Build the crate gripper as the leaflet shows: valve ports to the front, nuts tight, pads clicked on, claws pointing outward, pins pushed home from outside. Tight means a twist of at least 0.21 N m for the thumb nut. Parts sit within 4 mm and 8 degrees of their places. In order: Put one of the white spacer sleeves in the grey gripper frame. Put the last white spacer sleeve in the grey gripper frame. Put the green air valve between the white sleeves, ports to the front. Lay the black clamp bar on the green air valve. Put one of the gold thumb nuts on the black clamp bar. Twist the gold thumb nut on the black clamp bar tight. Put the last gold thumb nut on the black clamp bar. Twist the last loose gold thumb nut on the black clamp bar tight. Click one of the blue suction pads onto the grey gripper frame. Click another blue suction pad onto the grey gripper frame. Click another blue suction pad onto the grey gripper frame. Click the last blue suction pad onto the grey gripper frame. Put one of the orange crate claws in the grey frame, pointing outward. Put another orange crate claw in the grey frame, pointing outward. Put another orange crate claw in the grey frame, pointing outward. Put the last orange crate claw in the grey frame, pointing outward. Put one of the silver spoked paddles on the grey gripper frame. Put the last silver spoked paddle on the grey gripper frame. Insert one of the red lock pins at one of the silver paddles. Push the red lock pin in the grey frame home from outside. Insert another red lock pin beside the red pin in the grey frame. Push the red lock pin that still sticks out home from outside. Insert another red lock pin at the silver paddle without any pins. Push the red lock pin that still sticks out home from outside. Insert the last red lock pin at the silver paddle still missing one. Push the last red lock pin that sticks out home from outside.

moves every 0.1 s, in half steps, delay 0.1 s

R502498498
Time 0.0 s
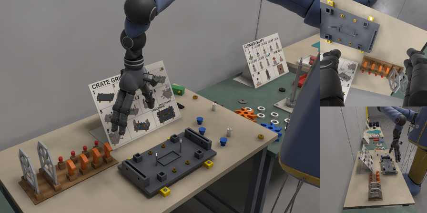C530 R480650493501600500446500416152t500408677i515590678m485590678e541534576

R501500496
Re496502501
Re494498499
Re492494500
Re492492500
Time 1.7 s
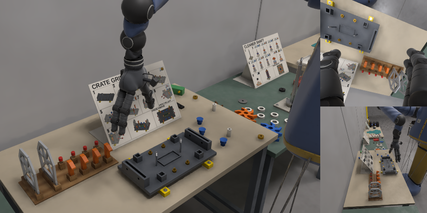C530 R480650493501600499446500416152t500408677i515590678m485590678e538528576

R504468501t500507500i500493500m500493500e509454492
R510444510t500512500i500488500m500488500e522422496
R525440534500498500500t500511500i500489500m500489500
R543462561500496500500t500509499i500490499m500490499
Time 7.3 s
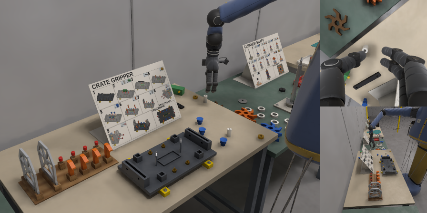C530 R565703652500600498508498400035t500470676i515528678m485528678e659560647

R488544523502482502500
R499528504502494502500
hold
hold
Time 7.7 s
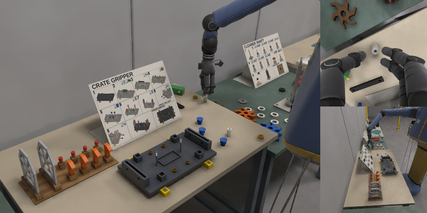C530 R562710657500600498521498402035t500470676i515528678m485528678e652563647

R501498496500500500500
hold
hold
R502496498
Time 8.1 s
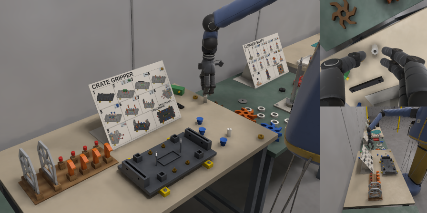C530 R563711657500600498521498402035t500470676i515528678m485528678e652563647

hold
R504494497
R504494497
hold
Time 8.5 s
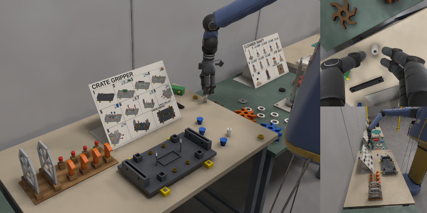C530 R563710657500600498521498402035t500470676i515528678m485528678e653563647

hold
R501516496
R503534495
R504542497
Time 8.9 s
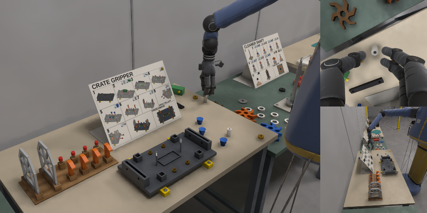C530 R563713657500600498521498402035t500470676i515528678m485528678e652564647

R502536500
R502520498
hold
hold
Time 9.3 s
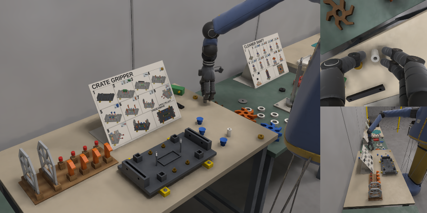C530 R563720657500600498521498402035t500470676i515528678m485528678e650568647

hold
hold
hold
R498498498
hold
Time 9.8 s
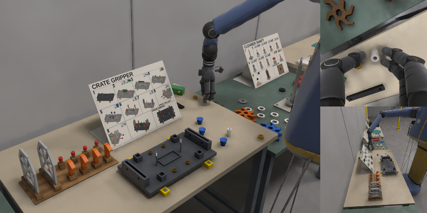C530 R563719657500600498521498402035t500470676i515528678m485528678e650568647

hold
hold
Rt500508500i500492500m500492500
Rt500511500i500488500m500488500
Rt500511500i500488500m500488500
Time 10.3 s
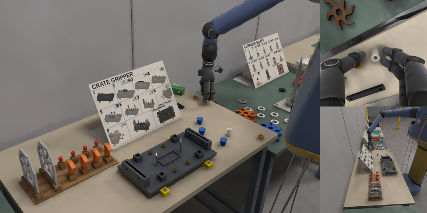C530 R563720657500600498521498402033t500472676i515527678m485527678e650568647

Rt500502499i500498499m500498499
Rt500510496i500492497m500492497
Rt500502500i500499500m500499500
Rt500509497i500492498m500492498
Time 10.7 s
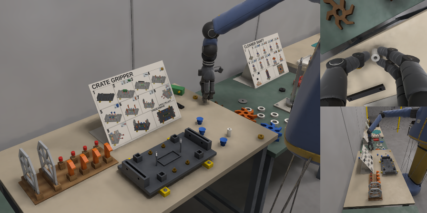C530 R563720657500600498521498402013t500481675i515517677m485517677e650568647

Rt500515494i500487496m500487496
Rt500522489i500482492m500482492
Rt500520490i500484493m500484493
Rt500519491i500484493
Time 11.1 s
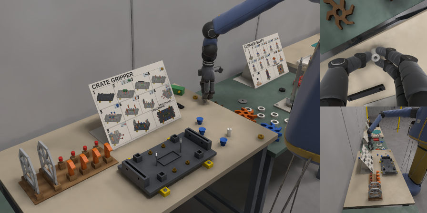C530 R563720657500600498521498402005t500486674i515514677m485513677e650568647

Rt500518492m500485494
R499492496t500517492i500485494
R499486496
R502478498m500486494
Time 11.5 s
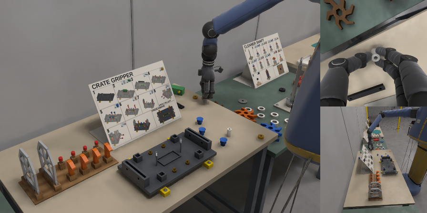C530 R563719657500600498521498402004t500486674i515514677m485513677e650568647

R502472498t500516493i500486495
R502470498
R502470498t500515493m500487495
R500476498i500487494e496492501
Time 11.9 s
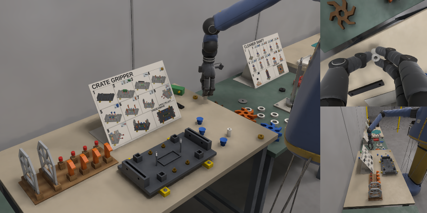C530 R563714657500600499521499402004t500486675i515513677m485513677e652566647

Rt500514494i500487495m500488496e492492500
Ri500488495
Rt500513494m500489495
Ri500489495m500489495
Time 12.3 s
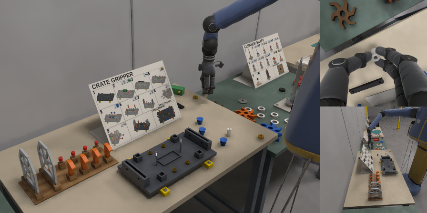C530 R563712657500600499521499402005t500486675i515513677m485513677e652564647

R501480494t500512495i500490496m500490496
R500452490
R490428471500498500500
R478420443500494500500
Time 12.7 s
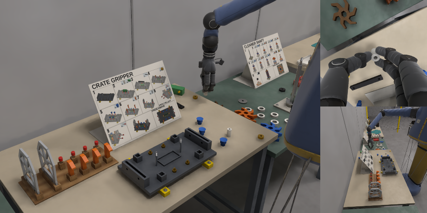C530 R563706656500600499521499402005t500486675i515513677m485513677e654562647

R462430414500490498500
R454454393500490498500e453484497
R447474382498488498500e438490496
R449480380498488498500e434492495
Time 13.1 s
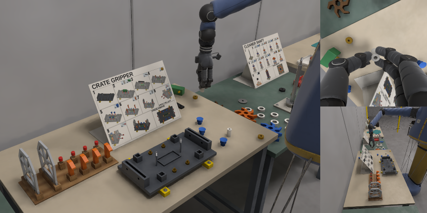C530 R554694638500600499527499404005t500486675i515513677m485513677e651557647

R449480380498488498500t500511495m500491496e427494492
R448480378498488498500e425498491
R448480378498488500500e422498487
R449480380498488500500
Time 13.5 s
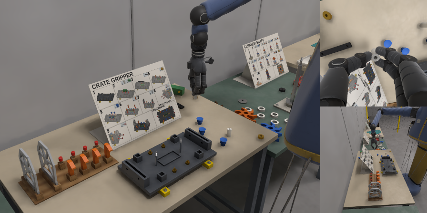C530 R543691613501600498536498407005t500486675i515513677m485513677e635555645

R449478380498488498500
R450482377498488498500e409502476
R448482378498488500500e406498470
R449480380498488500500e408494468
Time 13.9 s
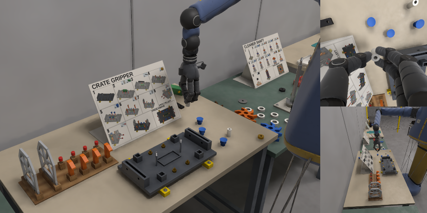C530 R532687588501600497544497410005t500486675i515513677m485513677e616554641

R449478382498488498500
R451480379498488498500
R451480379498488500500e404500450
R449480380498488500500e405498446
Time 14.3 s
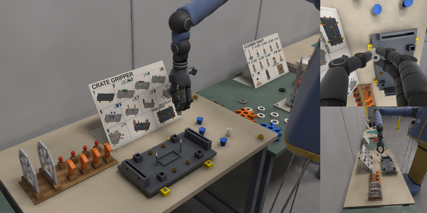C530 R520683563502600496552496414005t500486675i515513677m485513677e594553632

R449480380498488500500e404502438
R449480380498488498500e408500437
R449478380498488500500e411498433
R449484380498488500500e411500424
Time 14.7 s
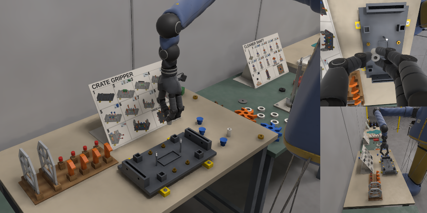C530 R509679538503600495559494419005t500486675i515513677m485513677e572552619

R452500387498488500500
R457528401498490500500
R471554426500494500500
R486562462500496500500
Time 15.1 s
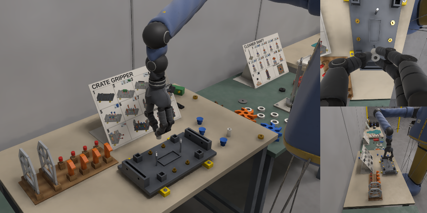C530 R499682515504600495565494424005t500486675i515513677m485513677e554554603

R497546486
R502522498
hold
hold
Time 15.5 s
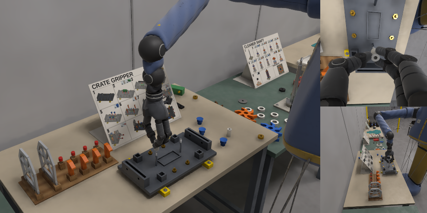C530 R498691513504600495566493425005t500486675i515513677m485513677e550562598

hold
hold
R500508498
R500516500
